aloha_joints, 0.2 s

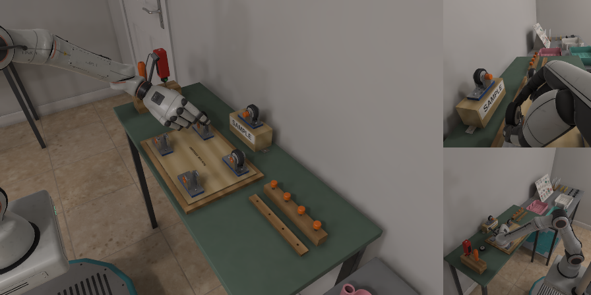R joints -29 24 104 -96 80 151, 712 86 87, 70 -15 -70, -3 -98 18, 25, tips 21 35 176, 22 100 178, 9 64 89, -14 61 79, -31 59 72. Torso joints 356. Base. Camera 321 -718 665, 39 68 -62, 85 -52 -3
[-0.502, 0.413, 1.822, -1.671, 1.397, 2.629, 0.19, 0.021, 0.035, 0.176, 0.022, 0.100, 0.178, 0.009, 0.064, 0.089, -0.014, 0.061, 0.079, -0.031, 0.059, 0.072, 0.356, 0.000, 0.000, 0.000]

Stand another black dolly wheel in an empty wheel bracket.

[-0.503, 0.429, 1.827, -1.676, 1.390, 2.653, 0.08, 0.023, 0.060, 0.170, 0.025, 0.076, 0.172, 0.009, 0.064, 0.089, -0.014, 0.061, 0.079, -0.030, 0.059, 0.072, 0.356, 0.000, 0.000, 0.000]
